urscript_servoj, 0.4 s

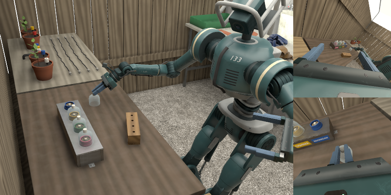R joints 10 44 1 93 -140 46 6, 577 -457 74, 83 -3 -55, -5 -100 -1, 14. L joints -9 53 55 103 -51 82 -28, 368 434 359, 63 -78 -7, -72 -61 32, 110. Torso joints 398. Base. Camera 925 881 825, -39 -78 -50, -90 42 4
servoj([0.1693, 0.7680, 0.0145, 1.6287, -2.4506, 0.8068, 0.1081]) # right
rq_move(222) # right
servoj([-0.1562, 0.9273, 0.9593, 1.7917, -0.8905, 1.4318, -0.4840]) # left
rq_move(0) # left
set_torso([0.398])
set_base([0.000, 0.000, 0.0000])

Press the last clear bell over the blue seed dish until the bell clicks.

servoj([0.2436, 0.7905, 0.0054, 1.6690, -2.4500, 0.9055, 0.1448]) # right
rq_move(238) # right
servoj([-0.1559, 0.9276, 0.9581, 1.7905, -0.8906, 1.4316, -0.4848]) # left
